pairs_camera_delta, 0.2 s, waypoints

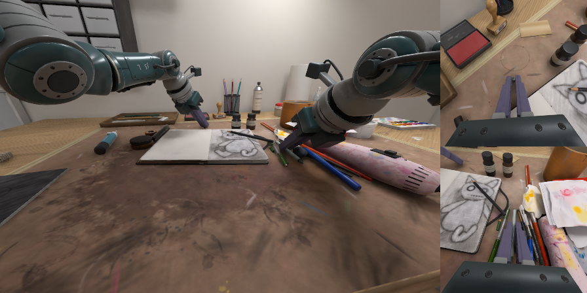R 164 -2 361, -8 34 94, 99 -5 10, 7. L -60 -83 535, 32 48 82, 86 20 -46, 8. Head 35 24. Camera 160, 0 -91 -41

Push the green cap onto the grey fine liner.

R: position x=+0 y=-22 z=-11 rotation rx=+0.0 ry=+0.3 rz=+0.7 grip=-7 | L: position x=+1 y=-21 z=-13 rotation rx=+1.0 ry=+0.9 rz=+0.4 grip=-8 | head pan=+0.0 tilt=+0.1
